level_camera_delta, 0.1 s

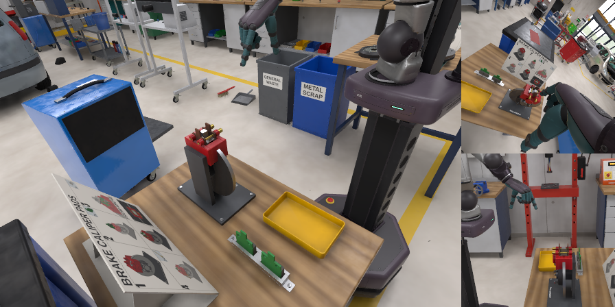R 58 215 699, 0 100 0, -81 0 -59, 72, tips 15 -12 123, 16 105 124, 6 43 78, -10 40 71, -22 38 63. Base. Camera 1450, -6 61 79, 100 10 0

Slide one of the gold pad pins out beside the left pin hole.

R498502499500502500489t500512501i500489501m500500496r500501495l500500496 B500500500
